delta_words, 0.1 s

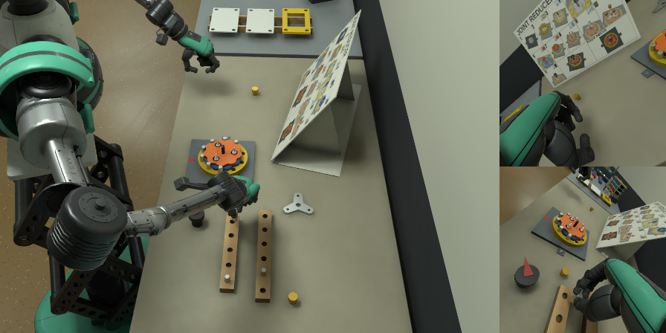R -35 976 804, 0 100 2, 24 -2 97, 2, tips 15 38 124, 24 54 125, 6 56 125, -10 41 57, -22 41 51. L -144 952 1316, 1 100 0, -100 1 4, 11, tips 17 -28 106, 17 -66 108, 6 -44 74, -10 -40 66, -21 -39 59. Base. Camera 1051, 0 72 70, 100 0 0

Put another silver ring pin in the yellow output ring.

R right 5 up 5 away 56 tipaway 0 close 2t501510496i498494498m499495498r500501499l500500500 L right 0t501500500i500500500m500500499r500500500l500500500 B500500500
